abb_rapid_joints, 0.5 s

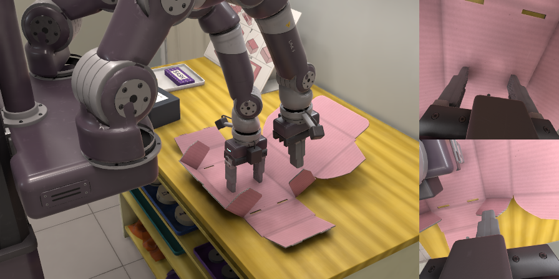R joints -9 33 46 72 -1 22 -82, 493 -123 112, 13 1 -99, 99 2 13, 0. L joints -30 61 23 79 0 18 -59, 421 -19 15, 0 0 -100, -100 -2 0, 70. Torso joints 781. Base. Camera -151 -862 737, 42 75 -51, 87 -49 -1
T_ROB_R: MoveAbsJ [-8.8,33.2,45.8,72.2,-0.7,21.5,-81.8], vmax, fine, tool0;
T_ROB_R: g_MoveTo 0.0;
T_ROB_L: MoveAbsJ [-29.9,60.8,22.8,78.7,0.0,17.7,-59.1], vmax, fine, tool0;
T_ROB_L: g_MoveTo 70.0;
Set_torso [781.1];
Set_base [0.0,0.0,0.0];

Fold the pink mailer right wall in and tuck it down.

T_ROB_R: MoveAbsJ [-8.1,38.2,49.7,66.2,-6.2,5.4,-77.0], vmax, fine, tool0;
T_ROB_L: MoveAbsJ [-29.8,62.6,22.9,77.5,0.1,17.2,-59.4], vmax, fine, tool0;
T_ROB_L: g_MoveTo 70.2;
Set_torso [780.2];
Set_base [-0.1,-0.1,0.0];
